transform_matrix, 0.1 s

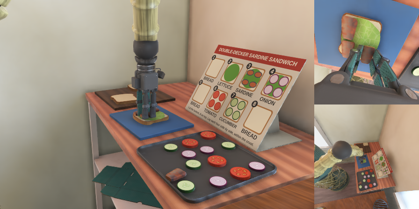R 645 -172 54, 0 1 -100, -25 -97 -1, 29. Base. Camera 40 -897 394, 64 70 -32, 74 -67 0
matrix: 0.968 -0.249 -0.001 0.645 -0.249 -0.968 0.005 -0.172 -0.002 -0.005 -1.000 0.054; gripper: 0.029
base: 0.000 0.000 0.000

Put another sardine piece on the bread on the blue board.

matrix: 0.968 -0.250 0.000 0.645 -0.250 -0.968 0.006 -0.172 -0.001 -0.006 -1.000 0.047; gripper: 0.028
